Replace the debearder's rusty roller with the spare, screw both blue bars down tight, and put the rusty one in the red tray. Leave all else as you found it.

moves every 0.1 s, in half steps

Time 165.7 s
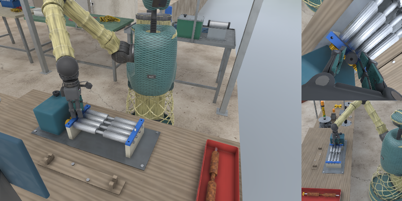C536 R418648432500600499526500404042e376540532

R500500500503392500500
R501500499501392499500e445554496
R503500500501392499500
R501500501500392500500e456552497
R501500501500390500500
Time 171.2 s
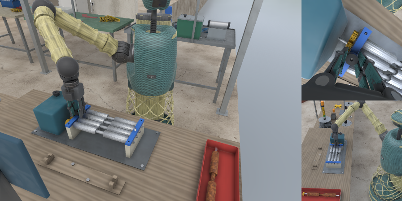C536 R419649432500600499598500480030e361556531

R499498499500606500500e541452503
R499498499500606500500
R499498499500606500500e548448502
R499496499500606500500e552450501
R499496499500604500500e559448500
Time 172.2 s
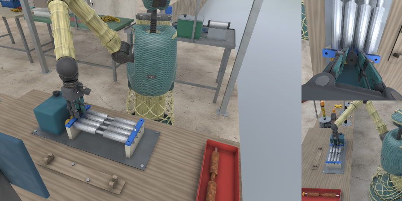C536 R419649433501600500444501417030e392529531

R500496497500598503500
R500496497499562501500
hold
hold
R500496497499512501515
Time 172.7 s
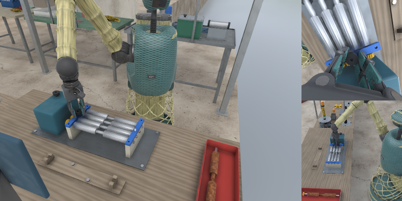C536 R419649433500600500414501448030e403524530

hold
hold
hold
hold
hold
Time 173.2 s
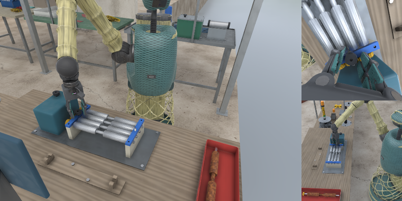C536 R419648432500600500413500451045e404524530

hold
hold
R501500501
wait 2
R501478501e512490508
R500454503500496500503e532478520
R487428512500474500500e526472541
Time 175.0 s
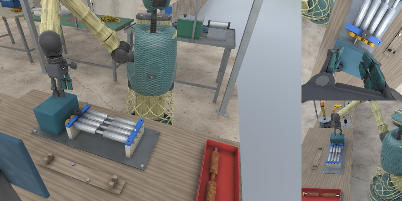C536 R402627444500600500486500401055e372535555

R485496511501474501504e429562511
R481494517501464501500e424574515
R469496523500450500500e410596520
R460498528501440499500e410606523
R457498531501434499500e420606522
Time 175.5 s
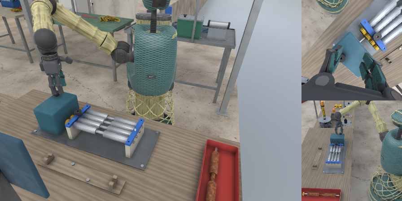C536 R394626450500600500526500403059e349558560

R457504533500428500500e427612523
R460508531501436501500e442598520
R478506517501464501503
hold
R507496499
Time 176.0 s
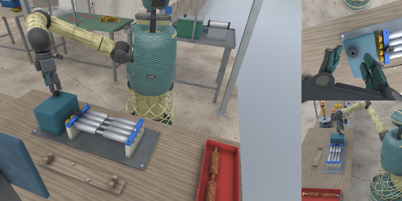C536 R386627455500600500564500423062e337577564

R507496502
hold
R501500499
hold
hold
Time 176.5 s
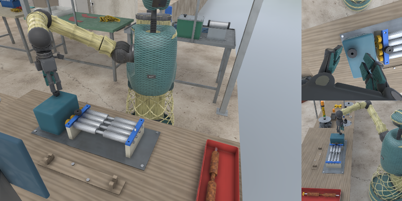C536 R386627455500600500564500423062e337577564

hold
hold
hold
hold
R503498500
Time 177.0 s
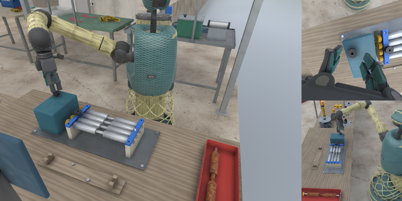C536 R386627455500600500564500423062e338576564

hold
hold
hold
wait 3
R503518500500500500484e489526494
R503536500e478552488
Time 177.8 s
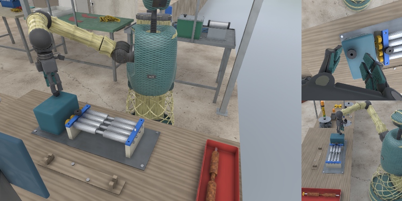C536 R387629455500600500564500423055e337578563

R500548500e475562487
R500546500e481554491
R503528500e489534494
R503508500e496512498
hold
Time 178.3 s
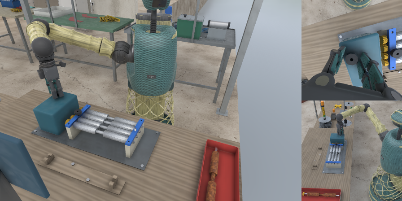C536 R387637455500600500564500423046e333589561

hold
R501500501500498500460
R501498501500498500460
R501498501500500500460
R501498499500500500465
R501498499
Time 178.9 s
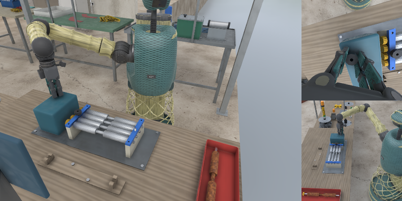C536 R387637455500600500564500423029e333589561

R503492500e499504499
R504480499500498500500e497508494
R517452492500480500500e502504479
R533428486501456499500e512484465
R556432476500428500500e523462454
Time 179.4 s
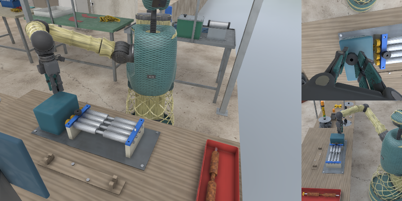C536 R390627453500600500576500435029e334589557

R574450468500406500500e534446448
R578472464500396500500e535452444
R578484464499396499500e534464442
R575492467500398497500e535464446
R575496467500400497500e536464448
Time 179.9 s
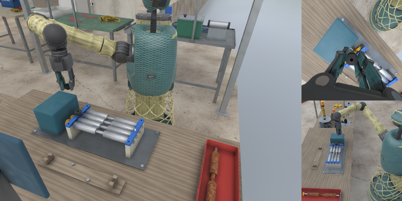C536 R410620444500600501598500522029e343576542

R577500465499398499500e537474445
R577506465499396499500e535484441
R575508464499396499500e534492436
R575508464499396499500e534496436
R577512465499394499500e537500437
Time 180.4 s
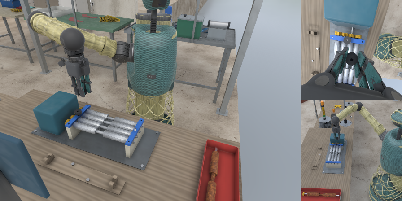C536 R430621435500600500537500593029e353571525

R578514467499394499500e538502435
R577514465499396499500e540506434
R577516465499396499500e541508435
R578518467500396500500e543512434
R577518465500394500500e544514436
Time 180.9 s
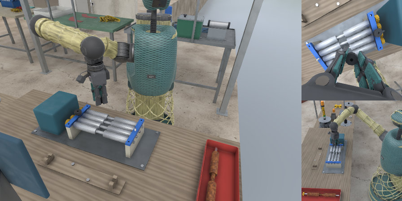C536 R451625425499600500442499582029e365573507

R577520465500394497500e545518437
R577520465500396497500e547522439
R575522467499396499500e548524437
R575524467499396499500e550526439
R575526467499396499500e552526442
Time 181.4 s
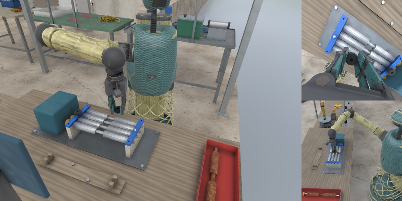C536 R472630415500600500400500496029e378578489

R577528465499396499500e555530442
R574528468499400499500e554532446
R566530472499410499500e549532453
R540524482499442499500e528530469
R514514495e508524485
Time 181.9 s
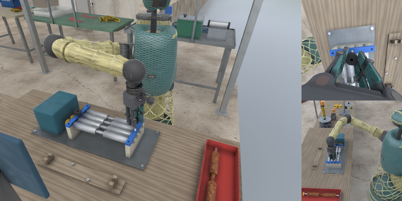C536 R489638407500600500435500424029e392587476

Re496516496
R499500501500500500500
hold
hold
hold
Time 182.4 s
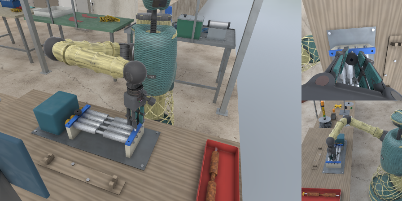C536 R489639407500600500436500423029e391589475

hold
R500500500
R497500500
hold
hold
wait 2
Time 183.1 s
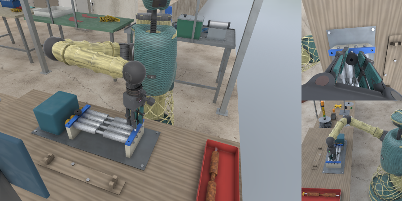C536 R489639407500600500436500424029e391589476

hold
hold
R503516500
R504532499
R501534499
R500522500
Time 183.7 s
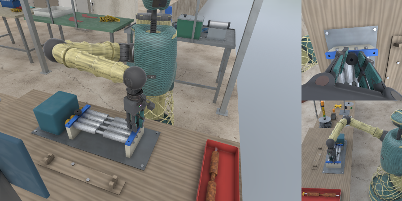C536 R489644407500600500436500424029e391590475

R501516501
R501516501
R500512500
hold
hold
R500504500500544500500e500500500
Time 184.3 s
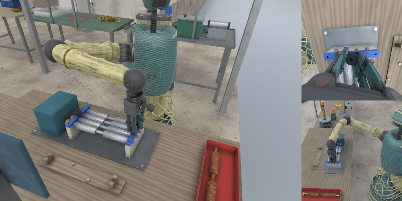C536 R489646407500600500436500424029e391591475

R500506500500586500500
R500506500500602500500e503482506
R501504501500604500500
R501504501500606500500e507474507
R501504501501606501500e508476506
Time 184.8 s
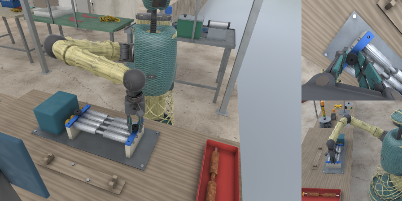C536 R489647407500600500400500502029e392586477

R501504501501604501500e508478506
R503504500500604500500
R503504500501606501500e511472506
R503504500501606501500
R503504500501606501500e512472508
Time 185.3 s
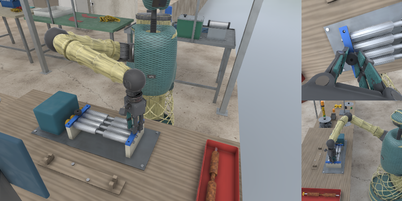C536 R489647407500600500446500584029e394578479

R503504500501608501500
R503504500501608501500e517468509
R503504500501610501500
R501504499501610501500e521466511
R503504497501610501500
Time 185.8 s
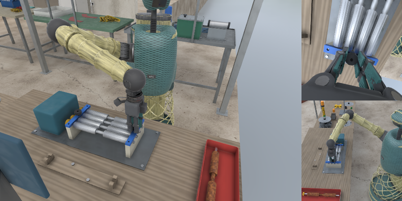C536 R489647407500600500542500591029e398569482

R503504497500610500500e524464511
R503504497500610500500
R503504497500610500500e528460513
R503504497500610500500
R503504497500610500500e533458516
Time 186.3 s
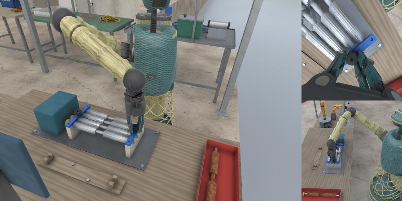C536 R489647408500600500599500511029e405558486

R502504496500610500500
R500504497500610500500e540458517
R500504497500610500500e543458518
R500504497500610500500e550456519
R500504497499610501500e556456520
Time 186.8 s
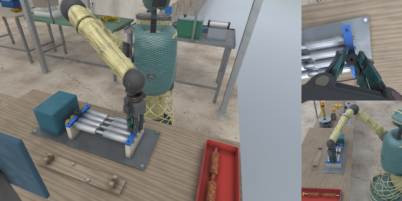C536 R489647408501600500561500421029e416546491

R500504497499610501500
R500504497500612500500e564458523
R500504497501610501500e568460522
R500502497501610501500e571462522
R501502499500610503500
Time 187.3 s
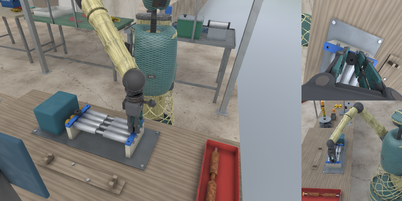C536 R489647407501600500464500407028e432535498

R501502499500610503500e582468522
R501502499501586501500
R501502499500542500500
hold
hold
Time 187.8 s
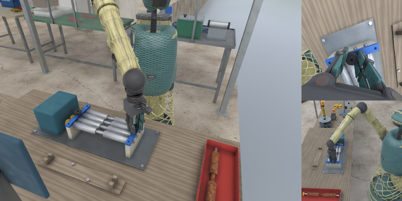C536 R489647407500600500418500443028e445530501

R501502499500500500513
hold
hold
hold
R501498501500492500500
